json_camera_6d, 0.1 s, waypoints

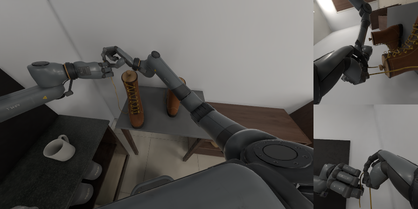R -247 -204 485, -93 37 -8, -32 -88 -35, 0, tips 17 39 108, 24 51 109, 6 45 65, -13 42 58. L -233 -165 513, 29 -41 86, -96 -8 28, 0, tips 17 -40 108, 24 -50 109, 6 -44 68, -13 -40 61. Base. Camera 629, 0 -65 -76
{"right": {"position": [-0.247, -0.204, 0.485], "rotation": [0.204, 0.299, -0.932, -0.318, -0.881, -0.352], "gripper": 0.000, "thumb": [0.017, 0.039, 0.108], "index": [0.024, 0.051, 0.109], "middle": [0.006, 0.045, 0.065], "ring": [-0.013, 0.042, 0.058]}, "left": {"position": [-0.233, -0.165, 0.513], "rotation": [0.042, 0.906, 0.421, -0.956, -0.085, 0.279], "gripper": 0.000, "thumb": [0.017, -0.040, 0.108], "index": [0.024, -0.050, 0.109], "middle": [0.006, -0.044, 0.068], "ring": [-0.013, -0.040, 0.061]}, "base": [0.000, 0.000, 0.000]}

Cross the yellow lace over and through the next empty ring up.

{"right": {"position": [-0.247, -0.203, 0.484], "rotation": [0.204, 0.299, -0.932, -0.318, -0.881, -0.352], "gripper": 0.000, "thumb": [0.018, 0.045, 0.105], "index": [0.024, 0.046, 0.106], "middle": [0.006, 0.045, 0.065], "ring": [-0.013, 0.042, 0.058]}, "left": {"position": [-0.229, -0.165, 0.510], "rotation": [0.052, 0.910, 0.412, -0.953, -0.078, 0.291], "gripper": 0.000, "thumb": [0.018, -0.044, 0.106], "index": [0.023, -0.046, 0.107], "middle": [0.006, -0.044, 0.066], "ring": [-0.013, -0.040, 0.059]}, "base": [0.000, 0.000, 0.000]}
